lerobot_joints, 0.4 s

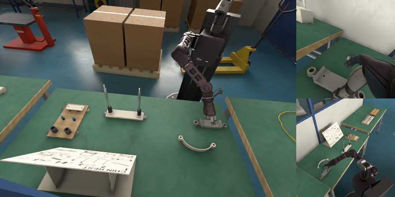R joints 98 -1 -117 78 -111 31 -96, 533 198 82, -13 34 -93, 93 37 0, 69, tips 13 -2 105, 20 80 106, 6 81 106, -8 34 55, -18 32 50. Torso joints 545. Base. Camera 1153 47 741, -62 -29 -73, -49 87 6
{"j1.pos": 98.0, "j2.pos": -1.0, "j3.pos": -117.4, "j4.pos": 78.2, "j5.pos": -110.7, "j6.pos": 30.9, "j7.pos": -95.6, "grip.pos": 86, "thumb_x.pos": 12.8, "thumb_y.pos": -1.7, "thumb_z.pos": 104.6, "index_x.pos": 20.0, "index_y.pos": 80.1, "index_z.pos": 105.6, "middle_x.pos": 5.5, "middle_y.pos": 80.6, "middle_z.pos": 105.6, "ring_x.pos": -8.2, "ring_y.pos": 33.7, "ring_z.pos": 55.2, "little_x.pos": -17.8, "little_y.pos": 32.4, "little_z.pos": 50.3, "t1.pos": 544.8, "forward.pos": 0.0, "left.pos": 0.0, "turn_left.pos": 0.0}

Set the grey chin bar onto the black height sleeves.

{"j1.pos": 96.0, "j2.pos": -2.9, "j3.pos": -115.0, "j4.pos": 75.5, "j5.pos": -108.4, "j6.pos": 32.9, "j7.pos": -101.9, "grip.pos": 87, "thumb_x.pos": 13.0, "thumb_y.pos": -2.1, "thumb_z.pos": 105.0, "index_x.pos": 20.0, "index_y.pos": 80.3, "index_z.pos": 105.6, "middle_x.pos": 5.6, "middle_y.pos": 80.8, "middle_z.pos": 105.6, "ring_x.pos": -8.3, "ring_y.pos": 33.8, "ring_z.pos": 54.4, "little_x.pos": -17.6, "little_y.pos": 32.4, "little_z.pos": 50.4, "t1.pos": 546.3, "forward.pos": 0.2, "left.pos": -0.1, "turn_left.pos": 0.0}
